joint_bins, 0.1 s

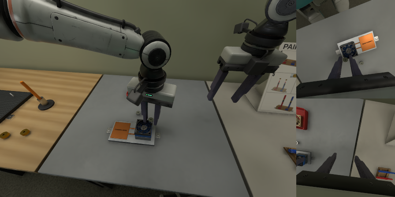R joints 107 61 -88 110 104 -103 61, 409 -291 148, 0 0 -100, -18 -98 0, 74. L joints 118 5 -111 97 117 -71 61, 383 -33 74, 0 0 -100, 37 93 0, 28. Torso joints 259. Base. Head -4 46. Camera 150 -6 429, 69 -5 -72, -7 -100 0

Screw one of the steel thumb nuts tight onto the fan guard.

128 128 128 128 128 128 128 147 133 126 122 129 134 134 167 57 128 128 128 128 128 128
